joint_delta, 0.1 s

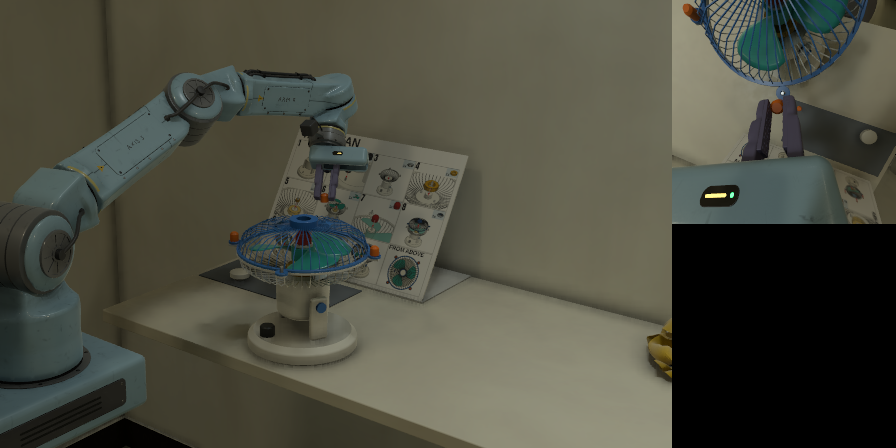R joints -13 68 -47 41 -40 142 -102, 656 -63 234, -55 -30 -78, -47 88 -1, 14. Torso joints 541. Camera -748 -1129 735, 77 56 -30, 60 -80 2

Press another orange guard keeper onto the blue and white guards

R491492498537539449532486
